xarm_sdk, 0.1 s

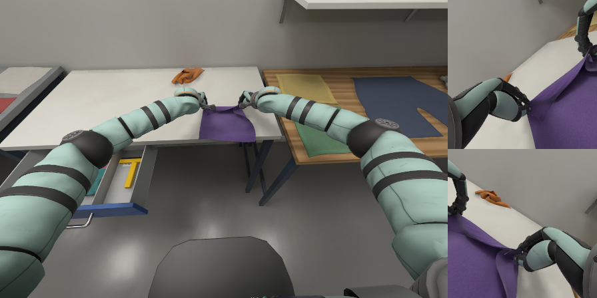R 714 -115 855, 24 31 -92, 97 1 25, 0, tips 14 37 102, 18 48 105, 3 46 103. L 713 49 854, 25 -17 -95, -97 0 -25, 0, tips 15 -38 102, 19 -49 106, 3 -46 103. Base. Head -3 45. Camera 167 -5 1310, 57 -4 -82, -5 -100 1
right.set_servo_cartesian([713.5, -114.7, 854.6, 164.8, -17.4, 95.2])
right.set_gripper_position(0)
right.move_thumb(13.8, 36.9, 102.1)
right.move_index(18.1, 48.2, 104.8)
right.move_middle(3.3, 46.4, 102.9)
left.set_servo_cartesian([712.9, 49.4, 853.7, -165.3, -9.7, -92.5])
left.set_gripper_position(0)
left.move_thumb(15.1, -37.8, 102.4)
left.move_index(19.0, -48.6, 105.5)
left.move_middle(3.2, -46.0, 103.3)
base.move(0.0, 0.0, 0.0)
head.move(-3.0, 45.1)

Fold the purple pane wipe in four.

right.set_servo_cartesian([715.1, -117.1, 849.7, 165.0, -17.2, 95.0])
right.move_thumb(14.9, 46.8, 98.0)
right.move_index(17.3, 38.3, 101.3)
right.move_middle(3.4, 45.9, 102.8)
left.set_servo_cartesian([714.6, 52.1, 849.7, -165.7, -9.8, -92.4])
left.move_thumb(14.3, -47.1, 98.5)
left.move_index(16.5, -36.7, 101.2)
left.move_middle(3.3, -44.4, 102.4)
base.move(-0.1, 0.0, 0.0)
